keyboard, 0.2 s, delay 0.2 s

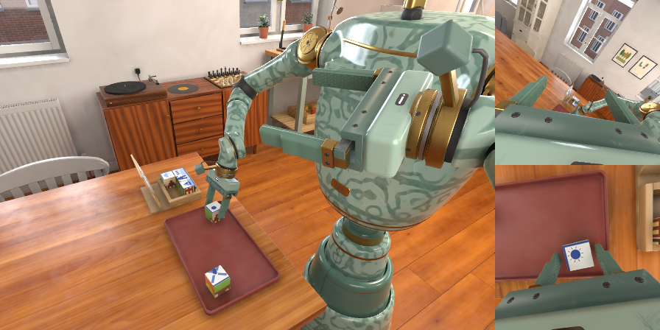R -103 604 703, -28 94 -21, -61 -1 79, 64. L 61 117 319, -78 7 62, 57 -30 76, 110. Base. Camera 649, 0 53 85, 100 0 0

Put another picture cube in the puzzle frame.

R> w1 q1 x7
